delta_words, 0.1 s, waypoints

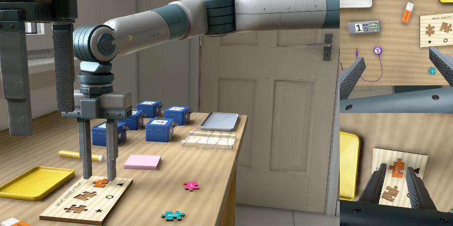R -142 283 747, 0 100 0, 98 0 -18, 40. L -164 108 507, 0 100 0, 11 0 99, 128. Camera 314, 0 21 98, 100 0 0

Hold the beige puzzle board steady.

R up 65 tipaway 0 L right 1 away 1 tipaway 0
